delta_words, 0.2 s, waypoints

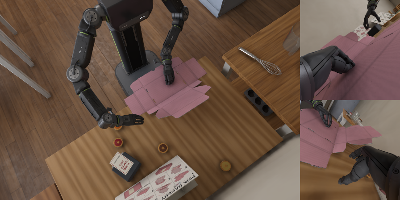R -201 1265 377, 24 97 5, 95 -24 22, 73, tips 13 -2 104, 18 81 106, 3 85 105, -11 85 102, -24 84 88. L -3 1333 643, 6 73 -68, -6 68 73, 0, tips 10 -43 101, 18 -41 105, 2 -47 107, -11 -42 104, -24 -40 92. Base. Camera 2122, -8 93 37, 100 9 0

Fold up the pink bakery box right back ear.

R right 22 down 22 away 4 ccw 2 close 16t499508500i500493499m500489500r500489500l501495503 L left 1 down 8 near 1 tipaway 1 open 1t503501501i499506498m500505498r500503499l500500500 B500500500
